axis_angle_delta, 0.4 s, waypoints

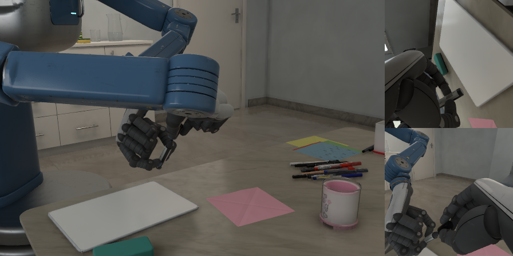R 632 -400 681, -45 48 -75, 38 87 33, 7, tips 22 56 175, 34 84 177, 9 82 177, -14 61 80, -31 59 73. L 586 -342 582, 76 -25 -60, 45 87 21, 1, tips 25 -50 154, 27 -81 156, 9 -64 89, -14 -61 80, -31 -59 72. Camera 825 -1174 898, -19 95 -26, 98 19 -2

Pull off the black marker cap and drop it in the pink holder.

right position: 2.4 -1.0 1.7; rotation: -0.63 -0.59 -0.50 4.2; gripper: 0.0; thumb: 0.2 2.8 -1.2; index: -0.2 -1.5 -0.5; middle: -0.1 -1.5 -0.7; ring: 0.0 0.0 -0.1; little: 0.1 -0.1 0.0
left position: -1.3 0.0 -1.2; rotation: -0.03 0.88 0.47 4.2; gripper: 0.0; thumb: 0.3 -1.9 -0.9; index: 0.3 2.0 -1.1; middle: 0.0 0.0 0.0; ring: 0.0 0.0 -0.1; little: 0.1 0.0 0.0
